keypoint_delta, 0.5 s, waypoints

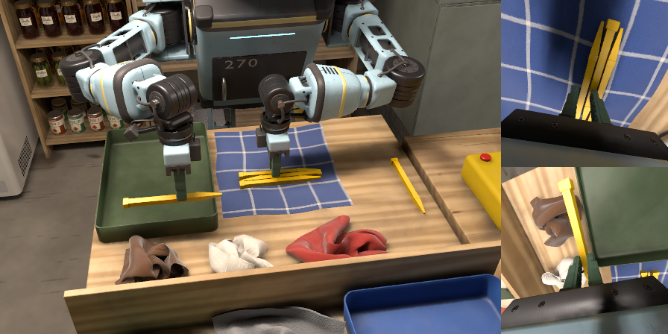R -149 701 806, 0 99 -14, -13 14 98, 12. L 49 805 1012, 0 100 0, 14 0 -99, 22. Base. Camera 832, -1 62 78, 100 1 0

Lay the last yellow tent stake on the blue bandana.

R502500505500501506501499495 L500485500501500496499500504
